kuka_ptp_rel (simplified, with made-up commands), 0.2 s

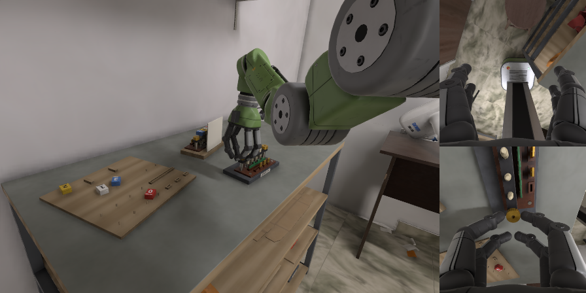R joints 71 -21 62 65 131 142 -88, 221 -535 76, 7 9 -99, -80 60 0, 24, tips 19 -19 146, 18 20 146, -18 10 143, -18 -10 143. L joints -18 -22 83 56 106 164 -147, 452 79 190, 0 0 -100, 0 -100 0, 126, tips 18 74 147, 18 -74 147, -18 -74 147, -18 74 147. Torso joints 809. Base. Camera 190 102 357, 13 -92 -37, -99 -16 6

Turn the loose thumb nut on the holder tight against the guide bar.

R: PTP_REL {A1 -0.78, A2 -1.87, A3 5.80, A4 -6.14, A5 -1.76, A6 -0.81, A7 -23.95}
R: GRIP(24.1)
R: SET_thumb({thumb_x 0.0, thumb_y -1.5, thumb_z 0.0})
R: SET_index({index_x 0.0, index_y -0.7, index_z 1.3})
R: SET_middle({middle_x 0.0, middle_y 6.1, middle_z 2.0})
R: SET_ring({ring_x 0.0, ring_y -6.2, ring_z 2.0})
L: PTP_REL {A1 0.03, A2 0.10, A3 -0.08, A4 -0.05, A5 0.03, A6 -0.02, A7 -0.01}
